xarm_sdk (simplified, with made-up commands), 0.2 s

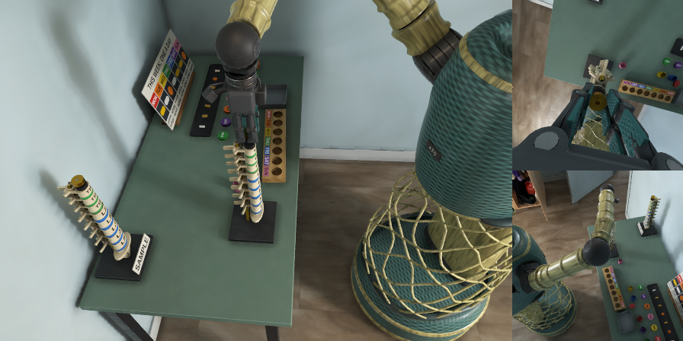R 675 -102 412, 0 -1 -100, -38 -92 1, 26. Base. Camera 800 554 1063, -13 -63 -77, -96 28 -7
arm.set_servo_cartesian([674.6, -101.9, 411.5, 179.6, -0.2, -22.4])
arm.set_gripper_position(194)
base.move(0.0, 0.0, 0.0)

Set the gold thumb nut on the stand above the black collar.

arm.set_servo_cartesian([674.3, -101.4, 405.3, 179.6, -0.2, -22.4])
arm.set_gripper_position(125)
